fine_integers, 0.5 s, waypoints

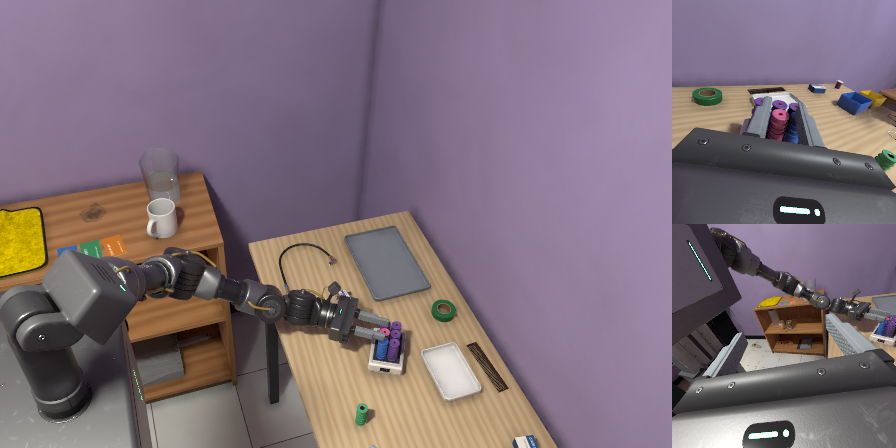R 428 -111 1139, -34 94 -8, 94 34 -2, 110. L 685 307 906, 83 -55 -4, -55 -84 0, 34. Camera 202 -546 2156, 27 68 -68, 94 -33 5
42782,-11075,113940,-10129,-14021,-9057,11000,68476,30738,90556,19369,-5820,18542,3384

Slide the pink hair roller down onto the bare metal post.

42771,-11066,113950,-10128,-14022,-9057,11000,67318,31626,94029,20194,-5988,17791,5254
